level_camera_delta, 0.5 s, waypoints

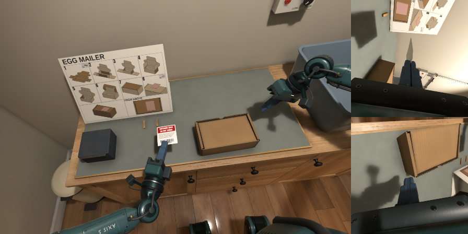R 288 583 385, -47 88 -8, -87 -48 -13, 0. L -85 576 246, 22 8 97, -2 -100 9, 0. Base. Camera 718, -7 85 53, 100 8 0

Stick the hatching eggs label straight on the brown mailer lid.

R500500500 L655505522493499499502 B500500500
